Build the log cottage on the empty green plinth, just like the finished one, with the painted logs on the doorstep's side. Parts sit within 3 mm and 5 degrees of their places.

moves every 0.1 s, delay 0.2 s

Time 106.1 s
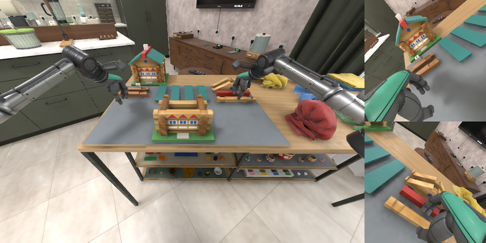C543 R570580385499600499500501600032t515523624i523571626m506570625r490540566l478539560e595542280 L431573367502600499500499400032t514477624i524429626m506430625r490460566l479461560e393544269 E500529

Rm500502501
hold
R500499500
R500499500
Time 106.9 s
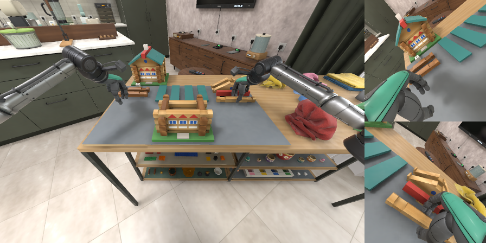C543 R570583385499600500500500600030t515524624i523569626m506569625r490540566l478539560e595543280 L431573367502600499500499400032t514477624i524429626m506430625r490460566l479461560e393544269 E500529

Rt500503500i500501500
Rt500499500i500499499m500499499
R500499499t501511497i499493498m500495497r500500499l501500499
Rt502522493i499488497m499490495r500500497l501500497
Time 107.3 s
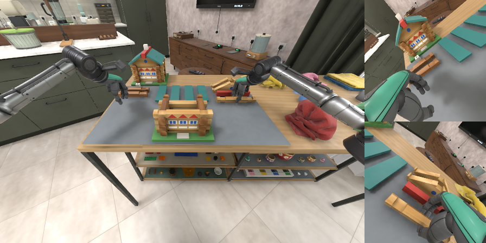C543 R570583385499600500500500600022t515527624i523564626m506564626r490540566l478539560e595543280 L431573367502600499500499400032t514477624i524429626m506430625r490460566l479461560e393544269 E500529

R498493499t503529489i498486495m499487494
R495483498t503527490m499488495r500500497
R486474494t503526491i498486495m500487495r500500497l501500498e501488501
R475468488t503524491m500488495l501500498
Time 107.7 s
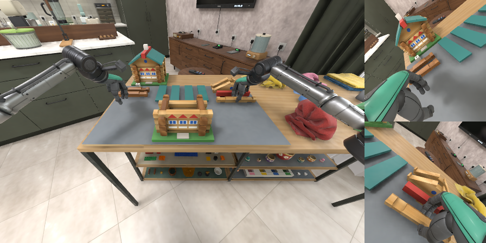C543 R570582385499600500500500600018t515529624i523563625m506563625r490540563l479539557e595542280 L431573367502600499500499400032t514477624i524429626m506430625r490460566l479461560e393544269 E500529

R464468483t503523492i499487496m500489496r500500497l500500498
R457470481t503521493i498489497m499490496r500501497l500500498
R453474479t502519494m499491496l500500498
R451476479t502517495i498490497m499491497r500501498l500501498
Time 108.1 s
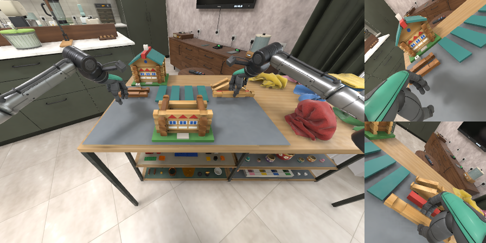C543 R561572381500600500500500600018t515529624i524563625m507563625r490540560l479539555e596539280 L431573367502600499500499400032t514477624i524429626m506430625r490460566l479461560e393544269 E500529

R451478478t502515495i499490497m500492497r500501498l500501498e488489508
R450480478t502515496i499491497m500493497e486488509
R451481477t501514496m500493497r500501499l500501499
R450483477r499501499l500501499
